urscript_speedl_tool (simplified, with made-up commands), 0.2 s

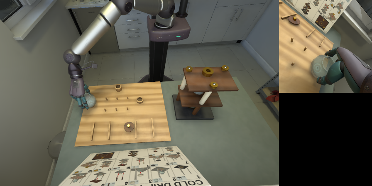R -329 586 381, 0 100 0, 5 0 -100, 77, tips 15 3 125, 23 100 126, 6 92 125, -10 40 65, -21 39 59. Base. Camera 662, -4 82 58, 100 5 0

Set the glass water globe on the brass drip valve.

speedl(in_tool([0.000, 0.000, 0.000, 0.00, 0.00, 0.00]), a=5)
rq_move(100)
set_thumb([0.001, 0.032, -0.003])
set_index([0.000, -0.019, 0.001])
set_middle([0.000, -0.022, -0.001])
set_ring([0.000, 0.000, -0.006])
set_little([0.000, 0.005, -0.006])
set_base([0.000, 0.000, 0.00])
